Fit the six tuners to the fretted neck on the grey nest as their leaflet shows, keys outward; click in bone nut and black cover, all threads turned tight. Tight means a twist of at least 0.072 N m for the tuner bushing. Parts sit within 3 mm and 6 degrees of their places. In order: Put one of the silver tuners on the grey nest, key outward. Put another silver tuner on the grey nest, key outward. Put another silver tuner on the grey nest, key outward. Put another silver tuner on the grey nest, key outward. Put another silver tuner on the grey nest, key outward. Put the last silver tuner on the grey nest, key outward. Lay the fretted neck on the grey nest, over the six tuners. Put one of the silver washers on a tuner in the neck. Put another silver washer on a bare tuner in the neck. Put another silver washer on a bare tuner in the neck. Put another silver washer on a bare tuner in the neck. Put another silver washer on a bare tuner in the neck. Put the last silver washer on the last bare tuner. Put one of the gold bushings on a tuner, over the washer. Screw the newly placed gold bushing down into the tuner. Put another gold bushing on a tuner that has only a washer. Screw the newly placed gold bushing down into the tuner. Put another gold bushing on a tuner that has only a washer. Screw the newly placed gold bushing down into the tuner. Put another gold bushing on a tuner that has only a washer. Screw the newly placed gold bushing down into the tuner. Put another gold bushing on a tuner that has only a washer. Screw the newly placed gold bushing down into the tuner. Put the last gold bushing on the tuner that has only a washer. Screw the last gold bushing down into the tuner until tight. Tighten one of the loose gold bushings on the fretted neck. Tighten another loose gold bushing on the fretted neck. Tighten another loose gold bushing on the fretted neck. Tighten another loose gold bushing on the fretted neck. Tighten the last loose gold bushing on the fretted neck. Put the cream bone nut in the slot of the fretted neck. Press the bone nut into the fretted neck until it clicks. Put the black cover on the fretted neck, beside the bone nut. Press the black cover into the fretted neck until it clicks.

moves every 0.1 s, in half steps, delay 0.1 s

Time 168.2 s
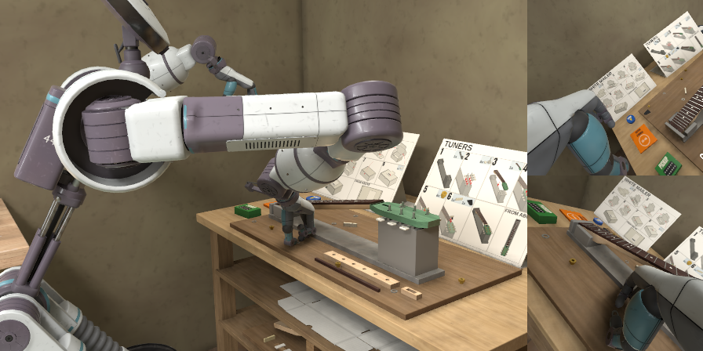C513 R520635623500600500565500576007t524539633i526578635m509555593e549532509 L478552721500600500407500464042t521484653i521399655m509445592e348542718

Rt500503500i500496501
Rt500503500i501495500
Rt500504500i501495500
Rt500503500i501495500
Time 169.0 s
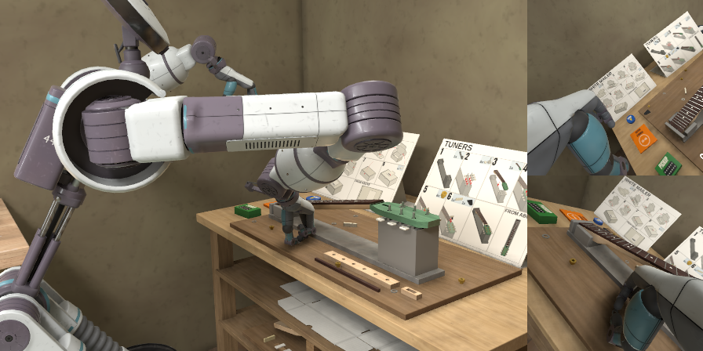C513 R520635623500600500565500576000t524542633i527572635m509555592e549532509 L478552721500600500407500464042t521484653i521399655m509445592e348542718

Rm500500496
Rm500500496
Rm500500496
Rm500500496
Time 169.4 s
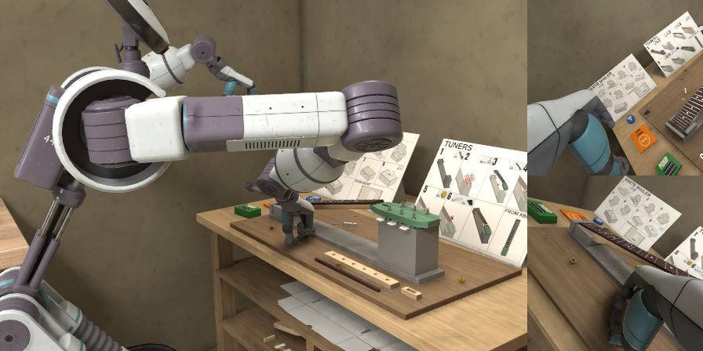C513 R519636623500600500565500576000t524543633i527572634m509554586e549532509 L477552721500600500407500464042t521484653i521399655m509445592e348542718

Rm500500496
R500490498
R500464498m500501498
R500434500500498500500e497446492
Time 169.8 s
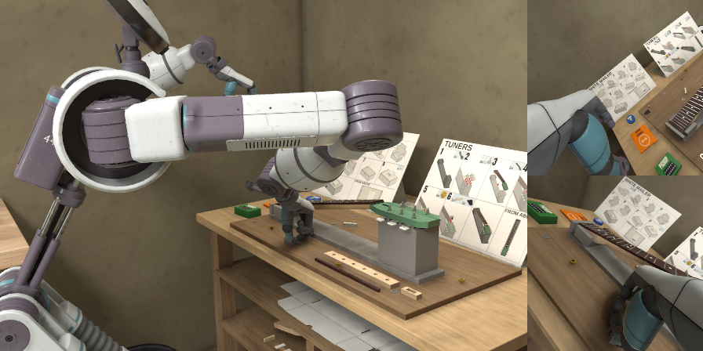C513 R519634623500600500565500576000t524543633i527572635m509554582e549531508 L478552721500600500407500464042t521484653i521399655m509445592e348542718

R500414500i500497500e495426488
R509404495500494500500i500498500m500500501e490420475
R522406482498490500500t500502499m500500502e488424453
R539416467498488500500m500500503e484428430
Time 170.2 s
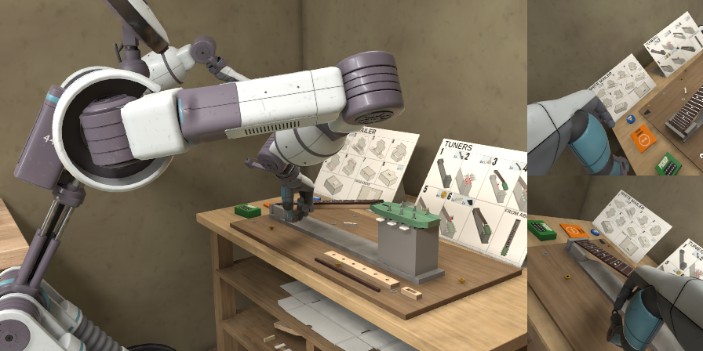C513 R521616622500600500562500578000t524543633i527572636m509555582e548518505 L477552721500600500407500464042t521484653i521399655m509445592e348541718

R555436451500486502500e480444412
R568450442500484502500e477458399
R576462437500484500500t500503499i500497499e473462403
R576470435500484500500
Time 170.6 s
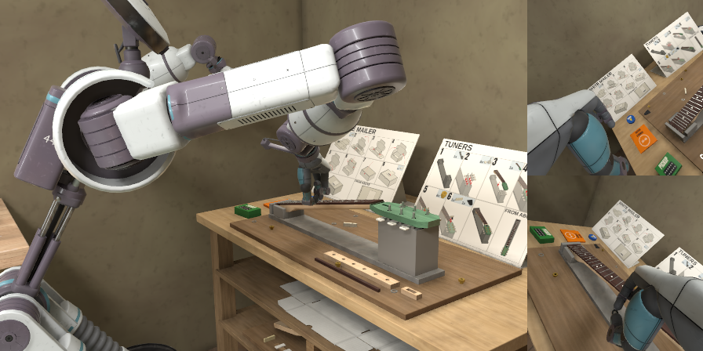C513 R533602611500600500553500585000t524543633i527572635m509555584e544506487 L478552721500600500407500464042t521484653i521399655m509445592e348542718

R576472435500484502500i501496498m500500499
R578472437500484502500t501504498m500500498
R576474437500484502500e475510423
R576474435498484500500m500500498e476518428
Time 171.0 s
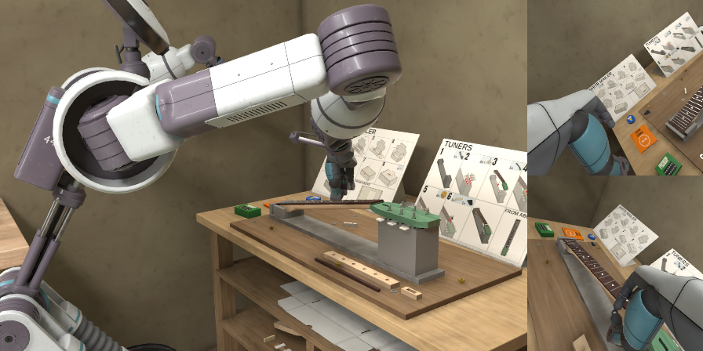C513 R549597597500600500543500590000t524543633i527572636m509555583e537500468 L477552721500600500407500464042t521484653i521399655m509445592e348542718

R576474435498482500500t500504498e476514436
R574474434500482500500e477516446
R574474436500484500500e479520448
R567478444500484500500e485522463
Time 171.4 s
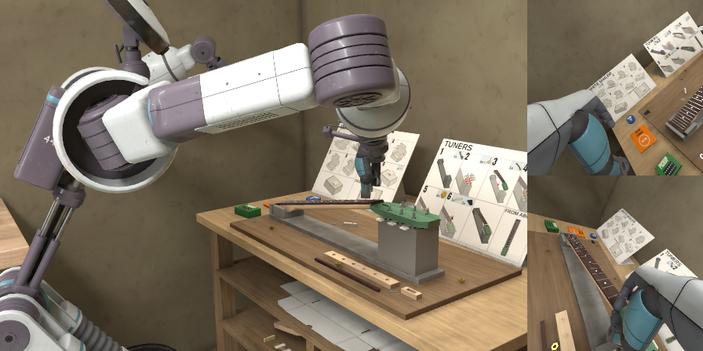C513 R565591583500600500531500595000t524543633i527572636m509555581e532504454 L478552721500600500407500464042t521484653i521399655m509445592e348542718

R557492453500486502500
R539510467498490502500
R517526486498494500500
R504530498
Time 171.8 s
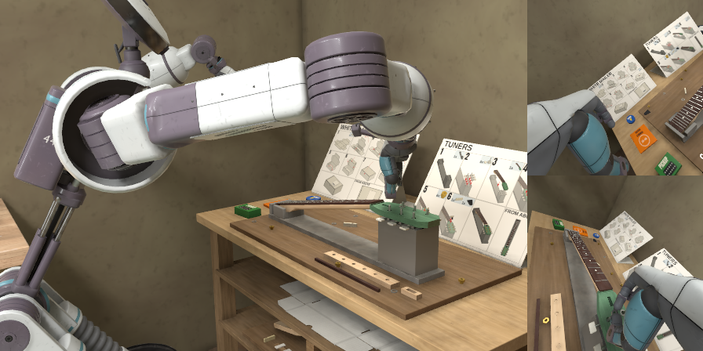C513 R575590574499600500522500597000t524543633i527572636m509555581e530510447 L478552720500600500407500464042t521484653i521399655m509445592e348542718

Rt500503499
Ri500497499m500500501
R498500500m500500502
Rm500500503
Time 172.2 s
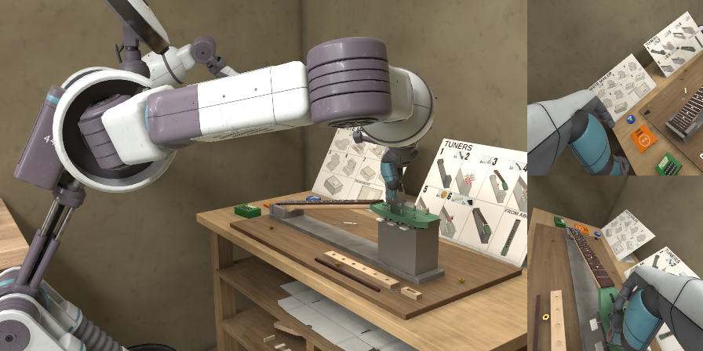C513 R575593574500600500522500598000t524543634i527572636m509555582e530512447 L478552721500600500407500464042t521484653i521399655m509445592e348542718

hold
hold
R498500500
hold
R498502500
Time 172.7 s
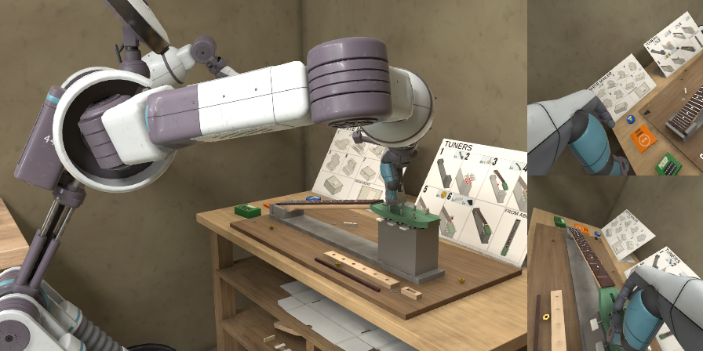C513 R575593574500600500522500598000t524543634i527572636m509555584e530511447 L478552721500600500407500464042t521484653i521399655m509445592e348542718

R500504500
R500506500
R500508500
R500510500
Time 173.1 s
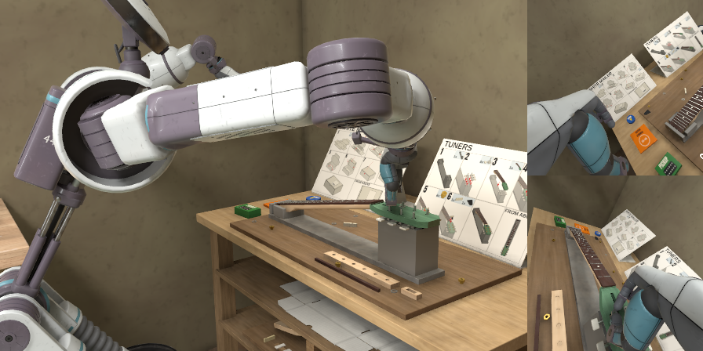C513 R575594574500600500522500598000t524543634i527572636m509555584e531512447 L478552721500600500407500464042t521484653i521399655m509445592e348542718

R500510500
R500510500e500498500
R500510500e500498500
R500508500e502498504
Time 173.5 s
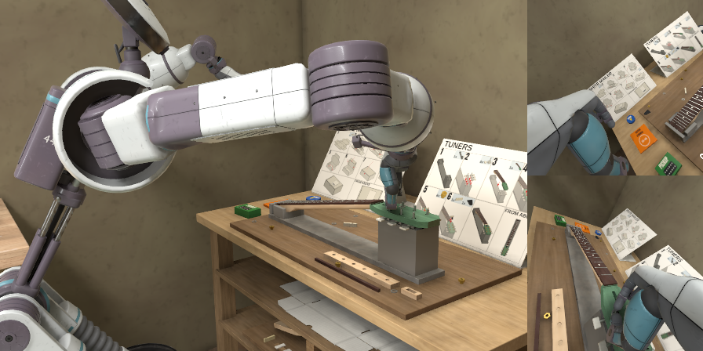C513 R575596574500600500522500598000t524543634i527572636m509555584e531512447 L478552721500600500407500464042t521484653i521399655m509445592e348542718

R500508500
R500506500
hold
hold
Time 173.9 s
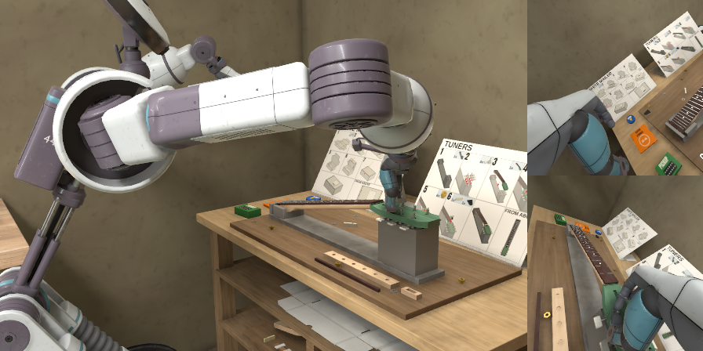C513 R575598574500600500522500598000t524543634i527572636m509555584e531512448 L478552721500600500407500464042t521484653i521399655m509445592e348542718

Rt500501499i500498499
Rt500500499i500499500
Rt500499500i500501500
R500496500
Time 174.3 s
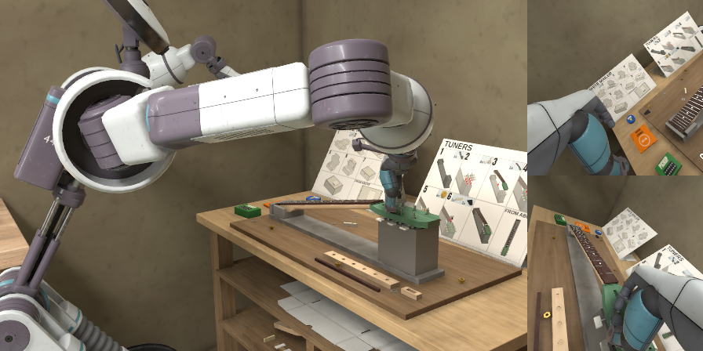C513 R575598574500600500522500598001t524542633i527571635m509555584e531512448 L478552721500600500407500464042t521484653i521399655m509445592e348542718

R500474500
R500448502t500498500i499503500m500500501
R499432512t500495500i499506500m500499505e496472504
R497436528500504500500t500492501i499509500m500499506e502462520
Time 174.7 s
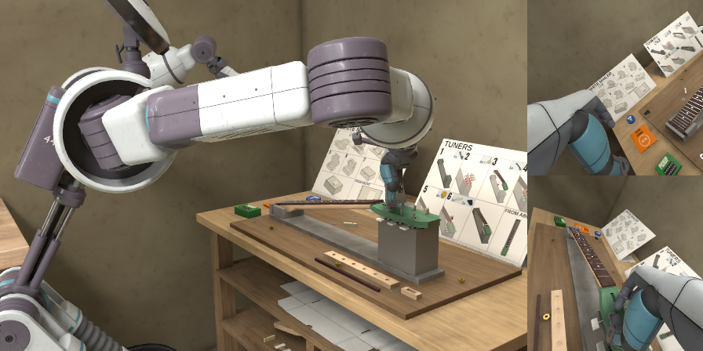C513 R575592574500600500522500598002t524541634i527573635m509555585e530511447 L478552721500600500407500464042t521484653i521399655m509445592e348542718

R499466558500510500500t500495500m500500505
R499506582500514500500m500500503
R499532598500520500500m500500502e536472594
R501540600500524500500e533468601
